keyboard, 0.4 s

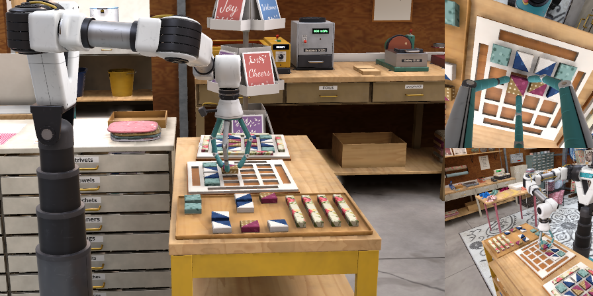R 17 554 1904, 0 100 0, 20 0 98, 49, tips 0 -30 199, 26 15 199, -27 16 199. Base. Camera 605, 0 25 97, 100 1 0

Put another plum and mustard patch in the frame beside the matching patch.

> f7 x14
